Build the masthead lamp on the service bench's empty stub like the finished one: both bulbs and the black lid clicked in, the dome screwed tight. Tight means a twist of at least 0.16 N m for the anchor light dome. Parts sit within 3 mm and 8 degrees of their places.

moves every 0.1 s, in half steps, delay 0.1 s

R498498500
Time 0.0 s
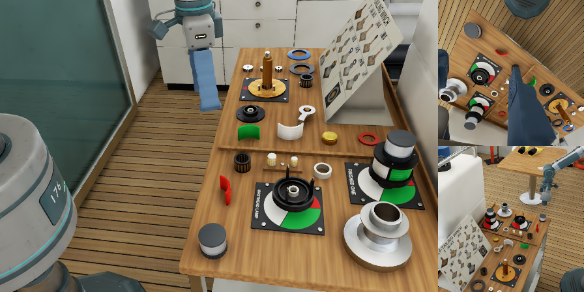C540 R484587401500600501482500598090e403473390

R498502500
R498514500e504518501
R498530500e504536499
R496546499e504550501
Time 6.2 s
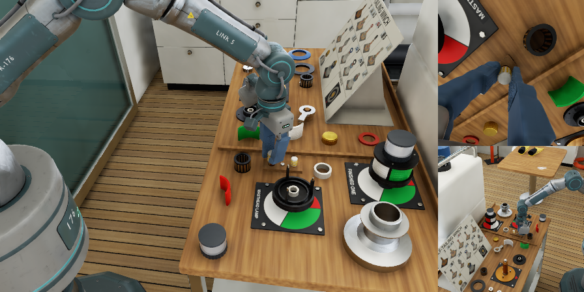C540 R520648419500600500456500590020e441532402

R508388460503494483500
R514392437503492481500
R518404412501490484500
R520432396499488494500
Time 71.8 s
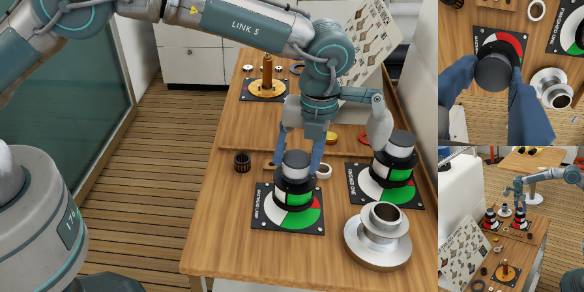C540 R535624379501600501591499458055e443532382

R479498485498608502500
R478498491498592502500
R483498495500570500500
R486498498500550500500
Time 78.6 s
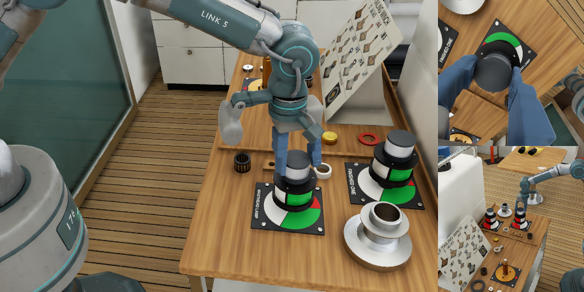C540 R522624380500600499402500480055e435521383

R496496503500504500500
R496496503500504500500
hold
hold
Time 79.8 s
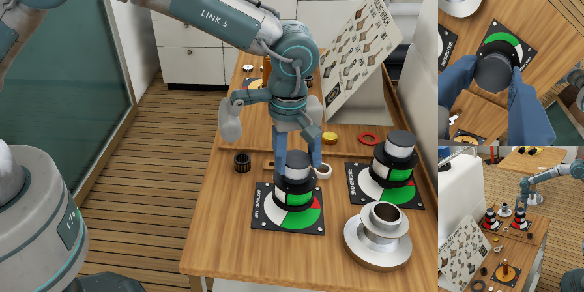C540 R522624381500600500401500487055e435521383

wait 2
R498496502500502500500
R496496503500504500500
R496496503500504500500
R496496503500504500500
hold
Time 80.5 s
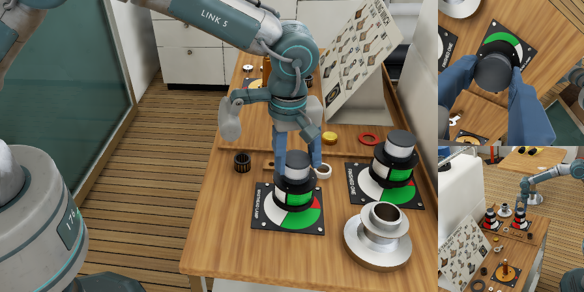C540 R522624381500600500401500489055e435521383

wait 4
R496494501
hold
hold
R496494503500502500500
R496494503500504500500
R496494503500506500500
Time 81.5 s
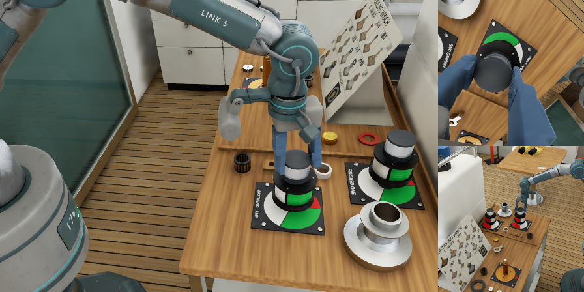C540 R522624381500600500400500491055e434521383

R496494503500506500500
hold
hold
R497494505500516500500
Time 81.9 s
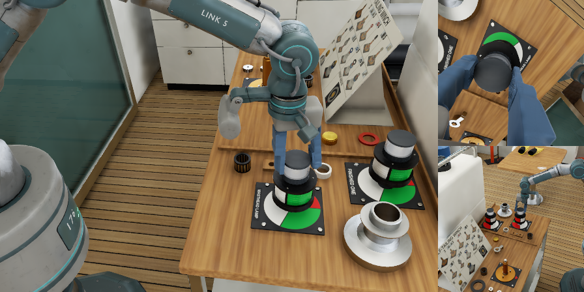C540 R522624381500600500400500494055e434521383

R496494511500534500500
R498494514500558498500
R499494520500576498500
R506494523500596498500
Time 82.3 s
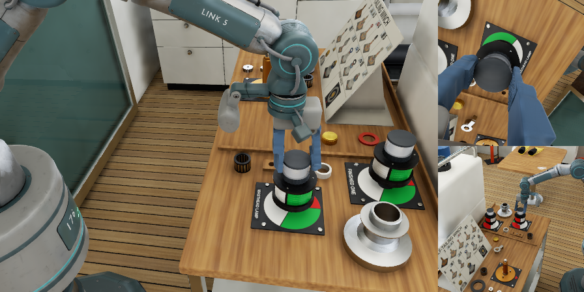C540 R522624383500600499402500522055e435521384

R510494525500610498500
R516494522499618496500
R519494519499620496500
R522494513499620496500
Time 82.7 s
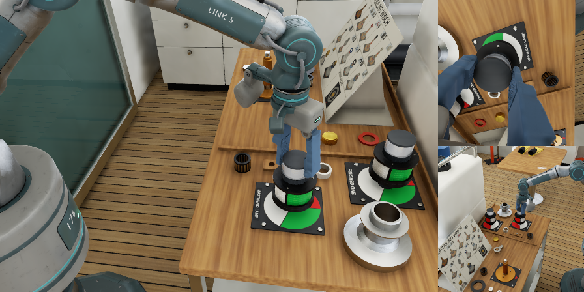C540 R525624387499600500444500583055e437524386

R526494508497620494500
R527494502497620494500
R526494496495620495500
R523494490495620497500
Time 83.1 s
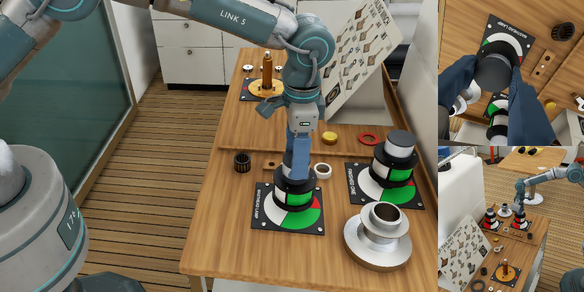C540 R529624389499600501513499599055e440528386

R520494485495620497500
R517494479496620499500
R512494476496620499500
R506494473496620501500
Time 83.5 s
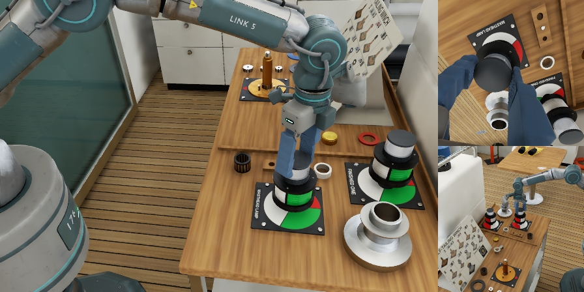C540 R535624386500600501588499548055e443532385

R500494472496620501500
R494494473496620501500
R488494474498620500500
R482494477498620500500
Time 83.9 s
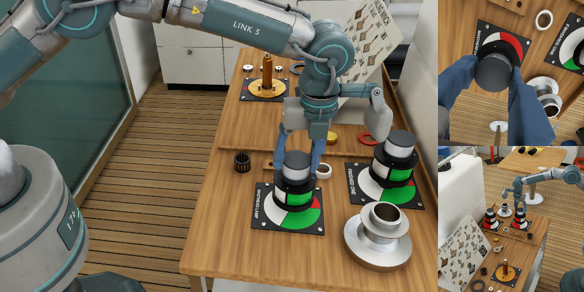C540 R536625381501600500597499478055e443532383

R478494479498618500500
R477494485498606500500
R478494489498592500500
R481494495498570500500
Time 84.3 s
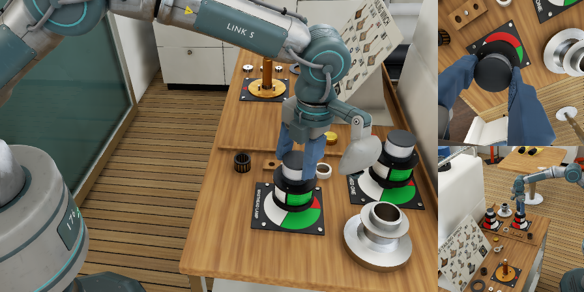C540 R533625376501600500552500414055e441530381

R486494498498550500500
R490494500498526500500
hold
hold
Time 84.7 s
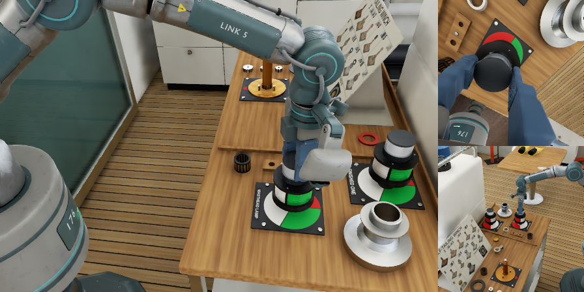C540 R530625375501600500516500401055e440528380

R496494501498500500513
R496492499
R497492496
R497494496498496500500
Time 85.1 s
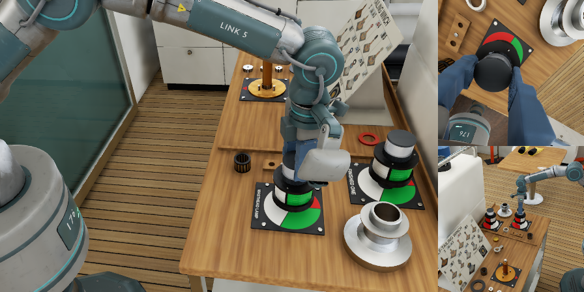C540 R530624375501600500516500401067e440527380

R502500500500484502500
R506500501500466502500
R513498506500444500500
R516498512500424500500
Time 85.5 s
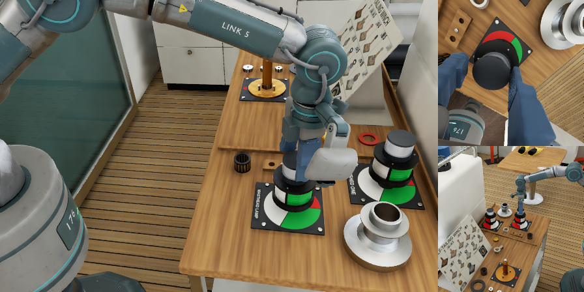C540 R531624374500600500526500404068e441529380

R519496517500402500500
R518498523500388500500
R515498528500382500500
R509496531500380500500
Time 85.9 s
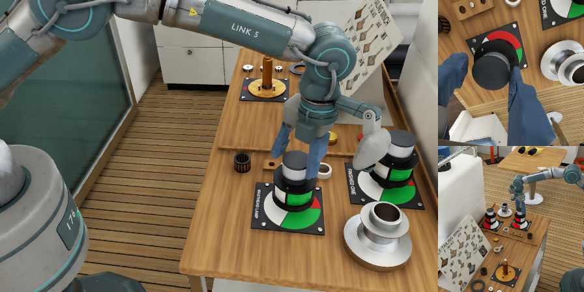C540 R536624378500600500584500446068e444533382

R503496532500380500500
R497498533500380500500
R489498532500380502500
R483498531502380502500
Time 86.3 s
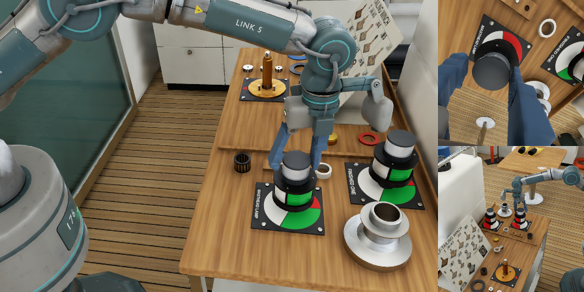C540 R536624384500600499597500526068e444533385

R478496526502382502500
R473496520502382502500
R468496515500380502500
R467498509500380502500
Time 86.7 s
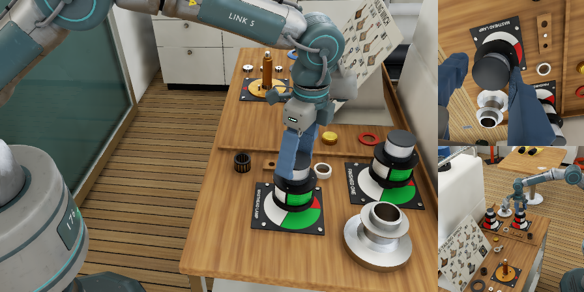C540 R533624388500600500556500583068e442530387

R466496503500380500500
R465496497500380502500
R466496489500380502500
R471498482500380502500
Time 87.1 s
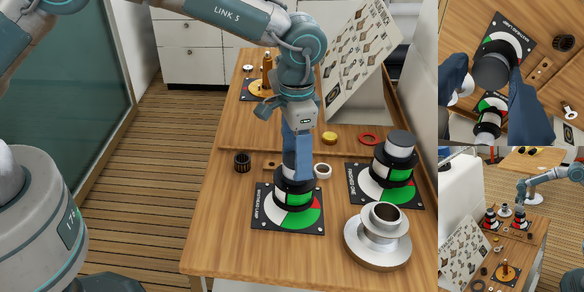C540 R526624389500600499466501594068e436523387

R474498478500380502500
R480496475500380502500
R485496472500382502500
R491498469500382502500
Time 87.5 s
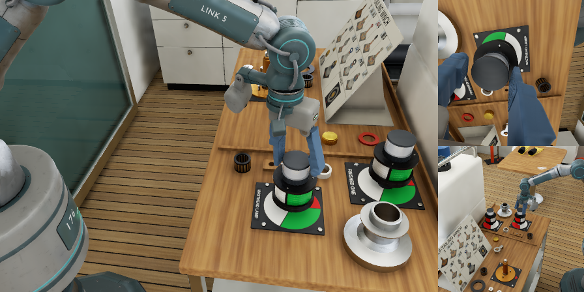C540 R521624385501600500408501538068e434520384

R497498468500380502500
R504498471500380502500
R512496472498380500500
R516496475498382500500
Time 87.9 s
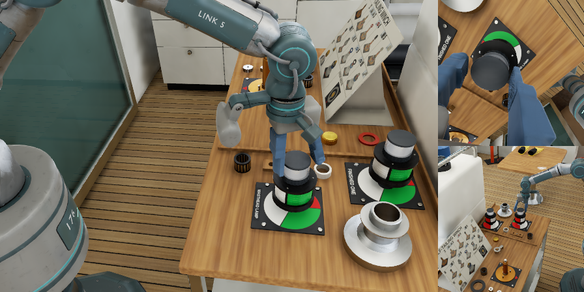C540 R521624379500600500405500467068e434521382

R517498481500392500500
R518498487500408502500
R515498496500430500500
R512498500500452500500
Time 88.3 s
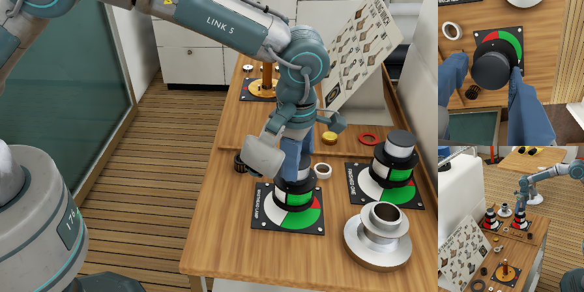C540 R525624375500600500453500412068e437524380

R505496503500474498500
R500496502
hold
hold
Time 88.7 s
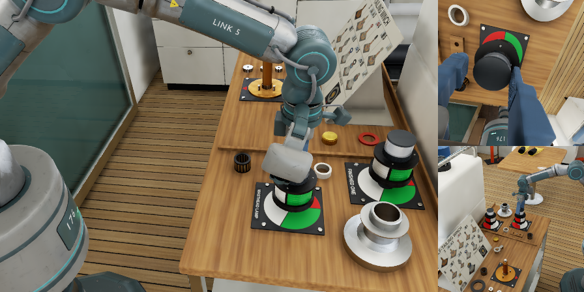C540 R527624375500600500474500403068e438525380

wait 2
R498500502500500500476
R498502502500502502500
R497502505500516502500
R491498506498534500500
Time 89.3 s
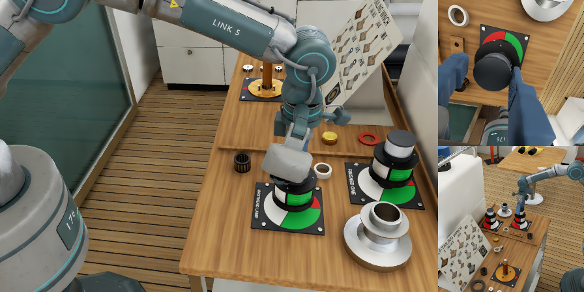C540 R527625375499600500473500404056e439526380

R487498506498556498500
R483498511498576498500
R480498515498594498500
R481498519498606500500
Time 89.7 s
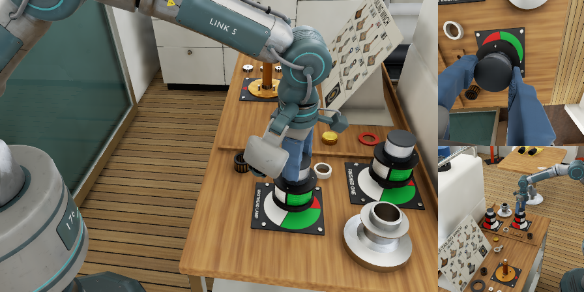C540 R525625376500600500442500418055e437524381

R483498523498610500500
R488498524500610500500
R494498525500610500500
R498498527500606500500
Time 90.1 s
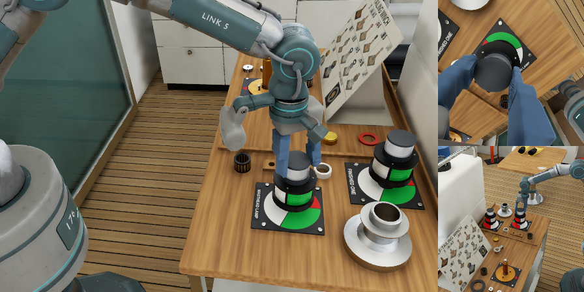C540 R522625380500600499402500479055e435522383

R501498520500582500500
R502498514500556500500
R502498510500540498500
R501498508500536498500
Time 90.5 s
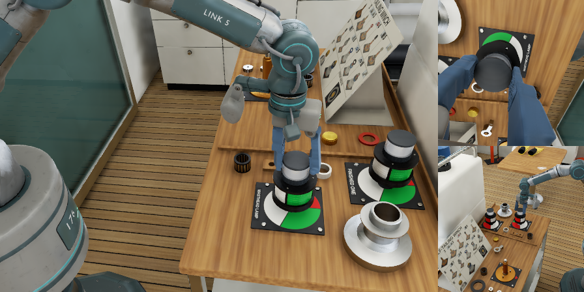C540 R523625384499600499408500540055e435522385

R501498508500536500500
R503498508500540498500
R508498513500564498500
R515498516500590498500
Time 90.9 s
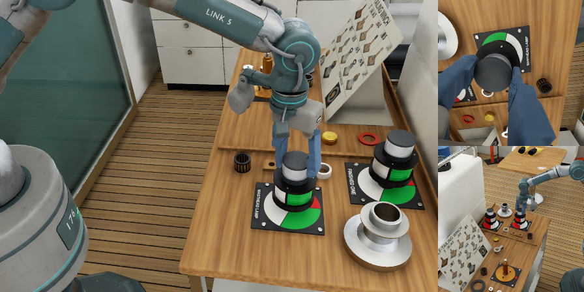C540 R523625386499600500420500560055e436523385

R519498515498608498500
R522498511497610496500
R523498506497610496500
R525498502497610496500
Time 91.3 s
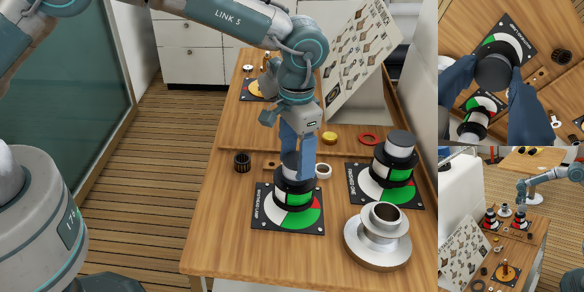C540 R528625389498600501485499599055e440527387

R524498496495610497500
R523498490495610497500
R520498487493610497500
R518498483494610499500
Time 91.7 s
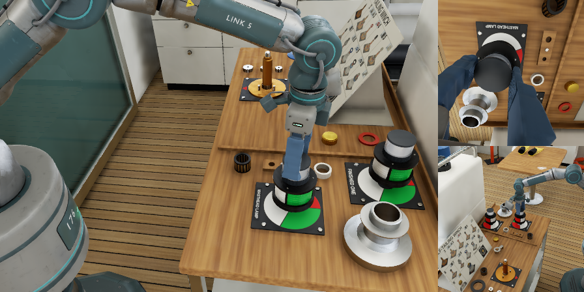C540 R533625388499600502557499582055e442531386

R513498480494610499500
R508498476494610501500
R504498475494610501500
R500498474496610501500
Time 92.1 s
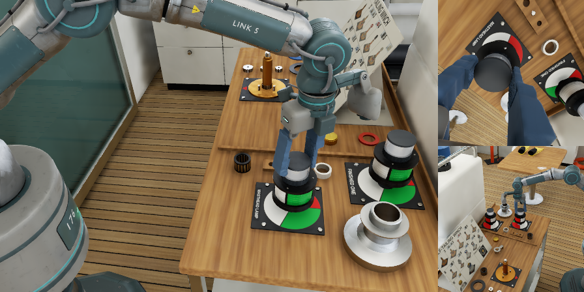C540 R536625383501600501598499519055e444533384

R494498475496610503500
R490498477496606503500
R489498483496582503500
R490498489498556502500
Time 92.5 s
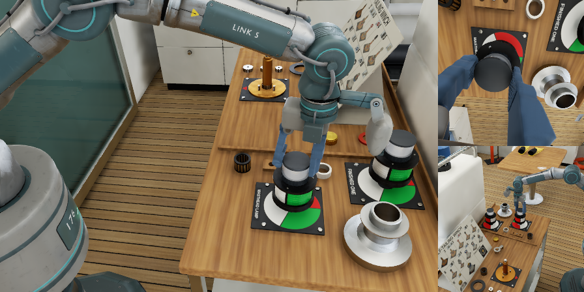C540 R535625379501600501589500455055e443533382

R491498493498540502500
R498498502500496500500
R501498506500480500500
hold
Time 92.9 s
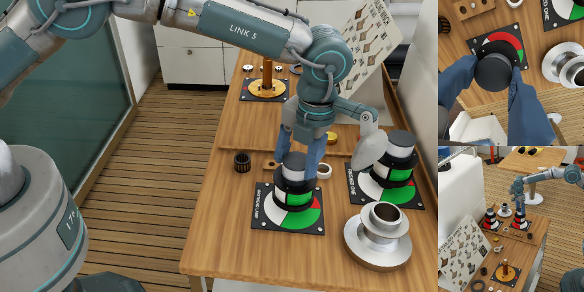C540 R534625377501600500575500433055e443532381

hold
hold
R498498500500502500500
R496498501500504500500
R496496501500506500500
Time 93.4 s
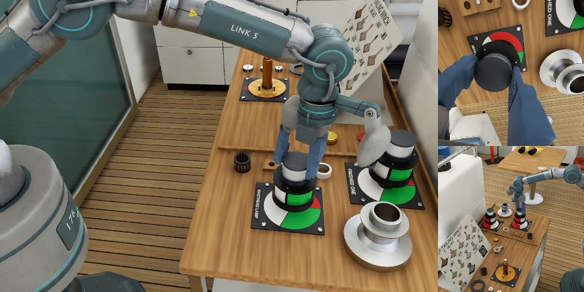C540 R535625378501600500579500438055e443532382

hold
hold
R496498501500504500500
R496498501500506500500
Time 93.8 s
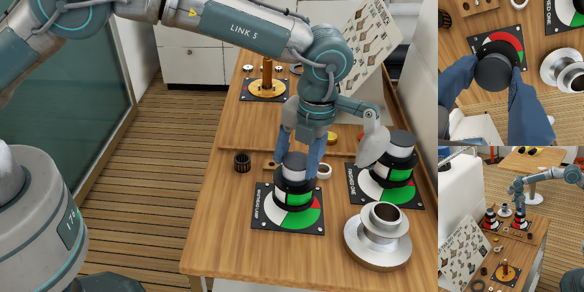C540 R534625378501600500577500437055e443532382

R496498501500506500500
R496496501500504500500
hold
hold
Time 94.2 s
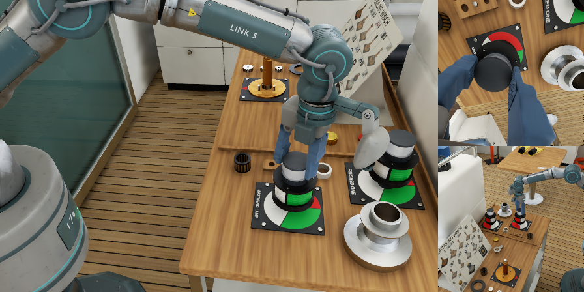C540 R534625377501600500575500434055e443532381

R498498500500504500500
R496498501500506500500
R496496501500506500500
hold
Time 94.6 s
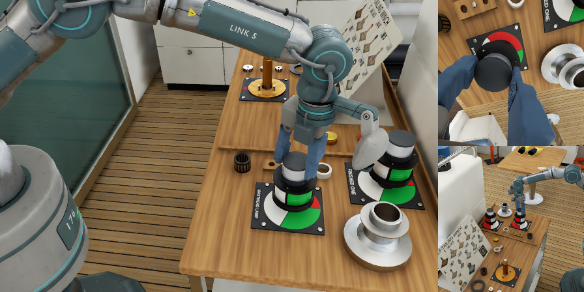C540 R534625377501600500573500432055e443532381

R498496500500502500500
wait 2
R496496501500502500500
R496496501500506500500
hold
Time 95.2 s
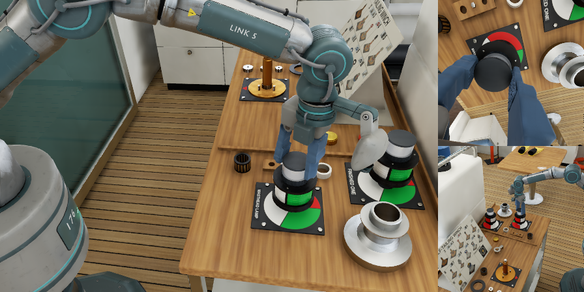C540 R534625377501600500572500431055e443531381

R496496501500504500500
hold
hold
R494498499500516500500
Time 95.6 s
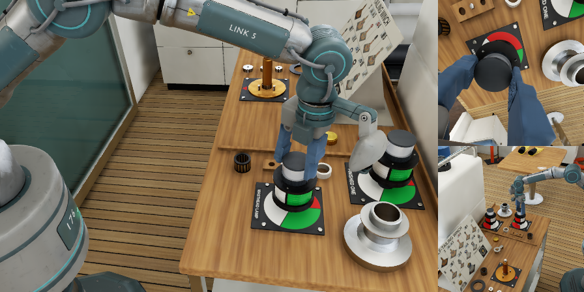C540 R534625377501600500570500429055e443531381

R491498495500536500500
R485498492500564500500
R481498493500580500500
R481498495500572500500
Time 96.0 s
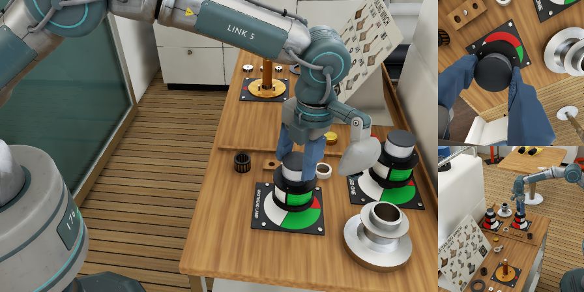C540 R532625376501600500545500411055e441529380

R486498498500552500500
R492498499500528500500
hold
hold
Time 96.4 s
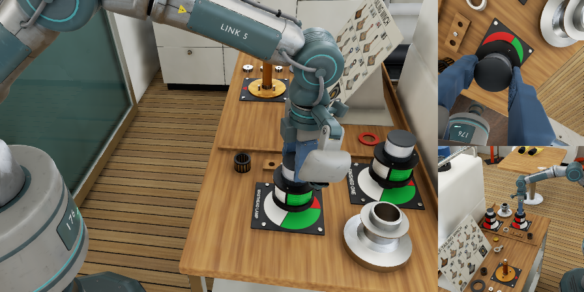C540 R530625375500600500515500401055e440528380

hold
R498496500500500500513
R498496498
R497496496
R499496496500496500500
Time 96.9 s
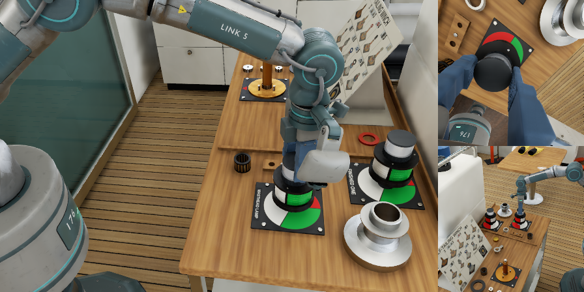C540 R530625375500600500515500401068e440528380

R502496498500484500500
R506496501500468500500
R511496506500444500500
R516498512500424500500
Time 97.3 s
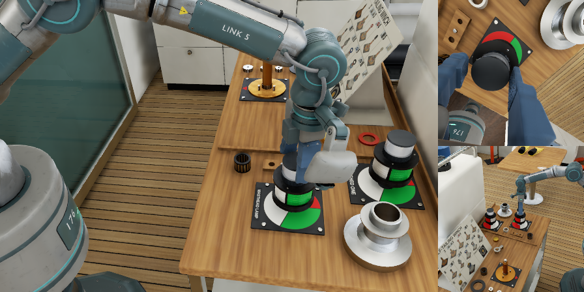C540 R532625374500600500529500404068e441530380

R519498517500410500500
R517498520500402500500
R514496524500400500500
R510496525500400500500
